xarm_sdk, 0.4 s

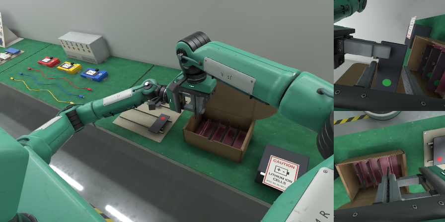R 555 31 984, -1 0 -100, -10 99 1, 3. L 590 41 967, 9 -100 0, -1 0 -100, 52. Base. Camera 159 -241 1449, 50 52 -69, 60 -78 -16
right.set_servo_cartesian([555.2, 31.3, 984.3, 179.6, -0.7, -174.3])
right.set_gripper_position(20)
left.set_servo_cartesian([590.2, 40.6, 967.2, -90.1, -0.4, -174.6])
left.set_gripper_position(401)
base.move(0.0, 0.0, 0.0)

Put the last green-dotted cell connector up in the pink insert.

right.set_servo_cartesian([555.0, 30.9, 984.3, 179.6, -0.8, -174.4])
right.set_gripper_position(26)
left.set_servo_cartesian([590.0, 44.0, 967.2, -90.1, -0.2, -174.5])
left.set_gripper_position(474)
base.move(0.0, -0.1, 0.0)
